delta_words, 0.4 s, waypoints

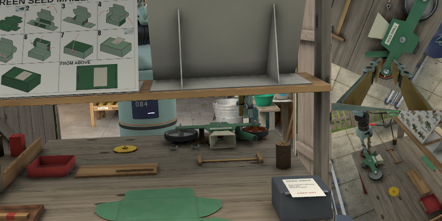R 280 395 1806, -1 100 -1, -29 0 96, 32. Camera 1363, -1 21 98, 100 5 0

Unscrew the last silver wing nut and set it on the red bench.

R right 37 away 16 cw 3 tipright 1
